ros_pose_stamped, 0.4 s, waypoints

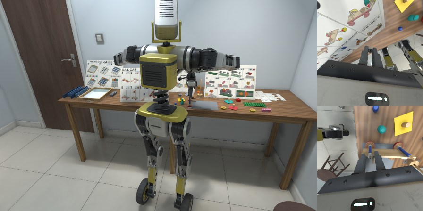R 375 -54 100, 0 0 -100, 87 48 0, 25. L 370 220 182, 0 0 -100, -48 -88 0, 13. Base. Camera -889 -400 643, 81 40 -44, 43 -90 -3
right_pose: {position: {x: 0.3752, y: -0.0536, z: 0.0997}, orientation: {x: 0.508, y: 0.862, z: 0.002, w: 0.001}}
right_gripper: {position: 0.0252}
left_pose: {position: {x: 0.3699, y: 0.2202, z: 0.1823}, orientation: {x: -0.969, y: 0.245, z: 0.001, w: 0.001}}
left_gripper: {position: 0.0126}
base: {forward: 0.0000, left: 0.0000, turn_left: 0.000}

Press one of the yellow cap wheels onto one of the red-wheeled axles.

right_pose: {position: {x: 0.3805, y: -0.0758, z: 0.1316}, orientation: {x: 0.519, y: 0.855, z: 0.000, w: 0.000}}
left_pose: {position: {x: 0.3913, y: 0.1741, z: 0.1775}, orientation: {x: -0.994, y: 0.105, z: 0.001, w: -0.001}}
left_gripper: {position: 0.0000}
base: {forward: -0.0001, left: 0.0000, turn_left: 0.000}
